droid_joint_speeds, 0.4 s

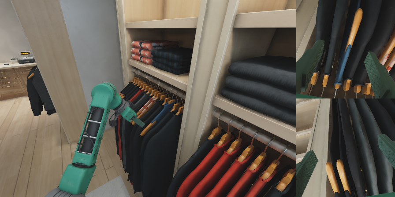R joints 3 -44 79 96 56 -141 53, 410 -250 1301, 38 0 -93, 0 100 0, 104. L joints 42 5 61 69 73 -132 19, 494 546 1378, 59 -1 -80, 2 100 -1, 68. Torso joints 548. Base. Head 57 29. Camera 249 77 1798, 47 74 -48, 84 -54 0

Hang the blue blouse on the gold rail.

[0.00, -0.01, 0.05, -0.02, 0.03, -0.04, 0.03, 0.00, -0.18, 0.65, -0.42, -0.50, -0.39, 0.41, -0.22, 0.66, -0.012, 0.000, 0.000, 0.000, 0.00, 0.00]
